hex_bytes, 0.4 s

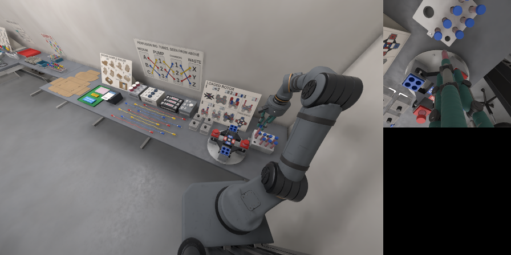R 425 608 480, 0 100 1, 84 1 -55, 19. Base. Camera 1632, 0 79 61, 100 0 0

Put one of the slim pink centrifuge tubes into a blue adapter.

7683DF6F9800800800E3B800800800
